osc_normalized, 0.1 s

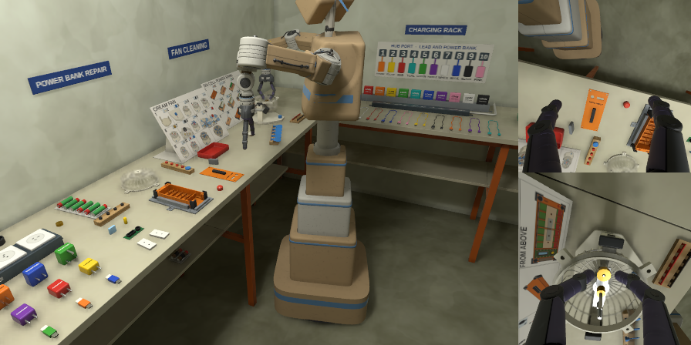R 393 -595 982, 0 0 -100, -100 3 0, 30, tips 0 -23 146, 0 23 147. L 314 277 1049, 1 0 -100, 0 100 0, 126, tips 0 75 146, 0 -74 147. Base. Camera -4 1596 1587, 19 -87 -46, -98 -19 -4

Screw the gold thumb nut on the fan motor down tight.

[0.002, 0.011, -0.003, 0.000, 0.001, 0.112, 0.53, 0.000, 0.000, 0.000, 0.000, 0.000, 0.000, 0.000, 0.000, 0.000, 0.000, 0.000, 0.000, -1.00, 0.000, 0.000, 0.000, 0.000, 0.000, 0.000, 0.000, 0.000, 0.000]
